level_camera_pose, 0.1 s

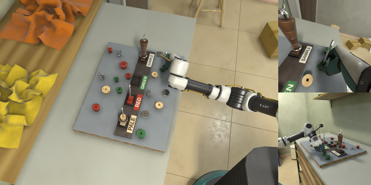R 137 1110 829, -37 91 16, 40 0 92, 6, tips 15 32 124, 15 61 125, 7 44 65, -9 41 57, -21 40 52. Base. Camera 1162, 0 86 52, 100 0 0
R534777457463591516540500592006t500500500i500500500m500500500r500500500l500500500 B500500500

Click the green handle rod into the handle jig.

R534774457463592515539500592000t502515495i502486495m500501498r499501499
